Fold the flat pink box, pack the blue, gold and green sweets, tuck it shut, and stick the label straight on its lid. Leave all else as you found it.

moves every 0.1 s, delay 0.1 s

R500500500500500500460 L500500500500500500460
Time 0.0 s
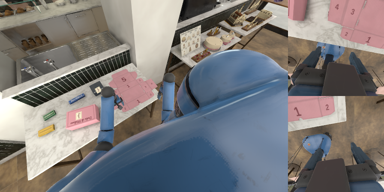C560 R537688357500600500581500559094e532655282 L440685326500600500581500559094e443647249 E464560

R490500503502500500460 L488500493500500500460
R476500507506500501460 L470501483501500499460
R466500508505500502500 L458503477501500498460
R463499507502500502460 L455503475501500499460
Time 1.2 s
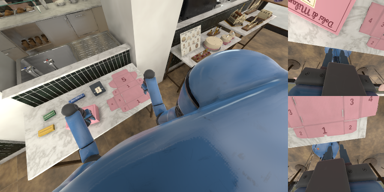C560 R499689366494600499580505559025e527654293 L393688300505600503581494559025e432652234 E464560

R466500507497500501500 L456502476
R466500508498500502500 L457503477
R475500506 L469502483500500500500
R490500502 L487500493
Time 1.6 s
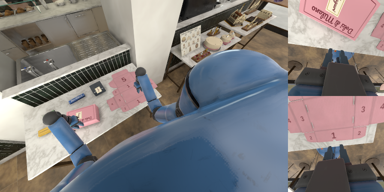C560 R483689369494600495580508559025e521651301 L374689289507600505581492559025e426651232 E464560

L498499499
hold
hold
R500500500
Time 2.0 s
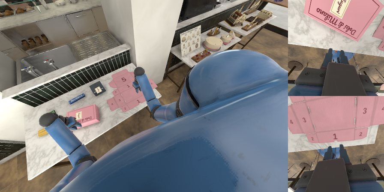C560 R482689369493600495580508559025e519651302 L372689289507600505581492558025e424651232 E464560

B501499500
B503493499
B508483497
B514471496
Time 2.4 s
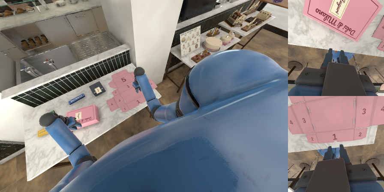C560 R483689370494600495581508559025e520651303 L373689289507600505581492558025e425651233 E464560

B520460494
B523452493
B525447492
B526445492
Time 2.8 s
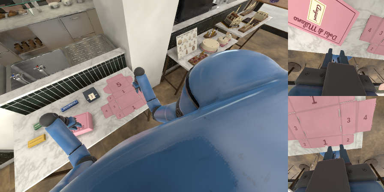C560 R482689369493600495580508559025e518651299 L372689289507600505581492558025e423651229 E464560

B527445492
B525448492
B522454493
B519460494
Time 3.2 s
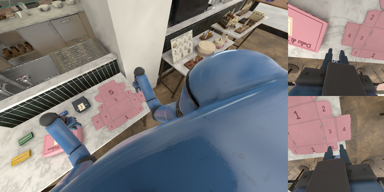C560 R482690369493600495580509559025e518651299 L372689288506600504581492559025e422651229 E464560

B515469495
B510480497
B504491499
hold
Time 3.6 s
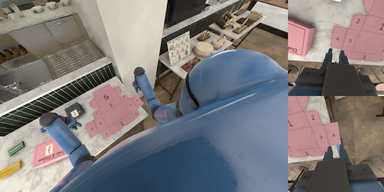C561 R482690368493600494580509559025e518650299 L371689288506600504581493559025e423651230 E464560

L498500495
hold
hold
hold
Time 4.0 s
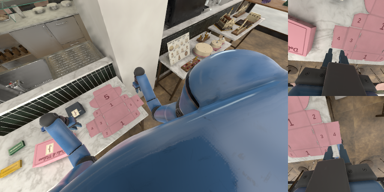C560 R482689370493600495580508559025e520651303 L372689289507600505581492558025e425651234 E464560

hold
hold
hold
hold
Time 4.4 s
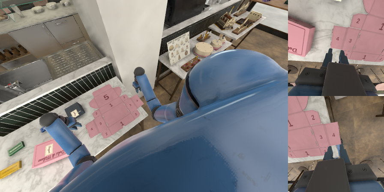C560 R482690369493600495580509559025e519651301 L372689288506600505581492559025e424651231 E464560

hold
R500504500e500504500 L500504500e500504500
R501512501e500512500 L501511501e500512500
R501519501e500519500 L501518501e500519500
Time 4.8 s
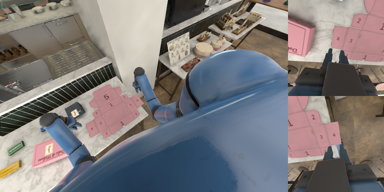C560 R482690369493600495580508559025e519650302 L372690289506600505581492558025e424650232 E464560

R500521500e500521500 L500521500e500521500
R499519499e500520500 L499520500e500520500
R500513499e500516500 L500514499e500515500
R500505500
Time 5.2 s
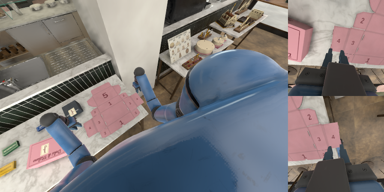C560 R482690369493600495580508559025e520650302 L372690288507600505581492559025e424650232 E464560

hold
hold
hold
hold
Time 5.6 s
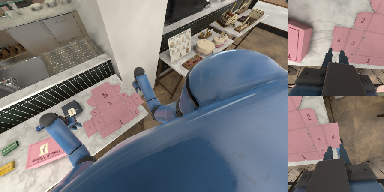C560 R482689369493600495580508559025e519651302 L372689288506600505581492559025e424651232 E464560

E503500
E521500
L500500500 E552500
E584500
E604500
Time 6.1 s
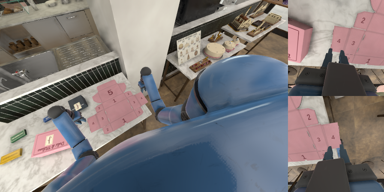C560 R500689370493600496587508548025e528651298 L380689304507600504588492548025e425651241 E472560

E606499
E588499
E556500
hold
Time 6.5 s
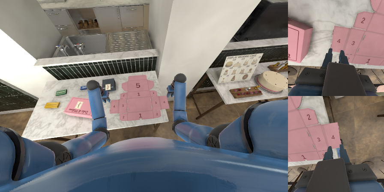C560 R556690356492600499599508507025e552651279 L420689346508600501599492507025e434651270 E497560

hold
hold
hold
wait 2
R502521500 L497521501
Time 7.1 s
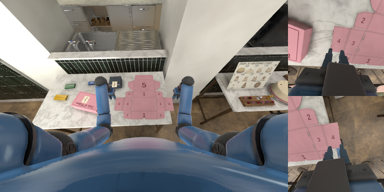C560 R563689352492600500600508501025e555651275 L427689350508600500600492501025e436651274 E500560

R504543500 L495543502
R503551500 L496551501
R501546500 L498547500
R501528500 L499528500
